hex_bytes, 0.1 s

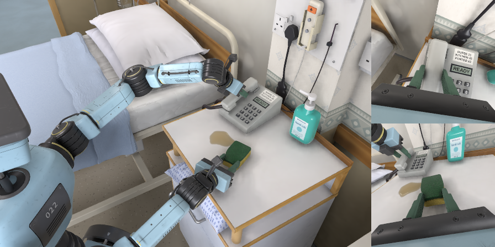R 95 784 640, 59 29 76, 79 0 -61, 44. L 166 730 938, 54 74 40, 61 -1 -79, 40. Camera 812, -4 69 73, 100 6 0

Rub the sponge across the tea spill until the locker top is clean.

81379B8458008008009C88007FF800800800800B0D
